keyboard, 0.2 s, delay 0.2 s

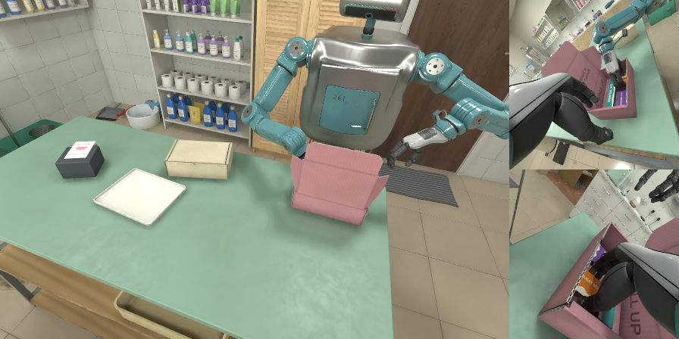R 255 662 718, 4 100 -4, 95 -5 -32, 45, tips 14 12 124, 21 72 125, 4 72 125. L 482 504 674, -16 99 1, 96 16 24, 56, tips 16 -9 125, 21 -80 125, 4 -81 126. Base. Camera 1465, 2 63 78, 100 -3 0

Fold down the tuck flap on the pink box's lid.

R> z22 thumb 0 -3 0 index 0 8 0 middle 0 7 0 L> a16 r21 s13 i1 q9 j1 x26 thumb 0 -6 0 middle 0 1 0
